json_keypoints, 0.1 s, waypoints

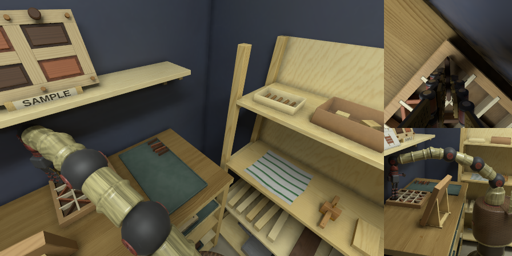R 853 -61 65, 5 2 -100, 41 -91 0, 7. Base. Camera 24 114 771, 38 -71 -59, -88 -48 1
{"arm": {"points": [847.2, -63.8, 185.0, 847.1, -49.0, 65.2, 858.3, -73.7, 65.2]}, "base": [0.0, 0.0, 0.000]}

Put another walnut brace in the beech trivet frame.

{"arm": {"points": [854.7, -61.8, 177.9, 850.7, -51.7, 57.9, 859.1, -70.2, 57.8]}, "base": [0.0, -0.5, 0.000]}
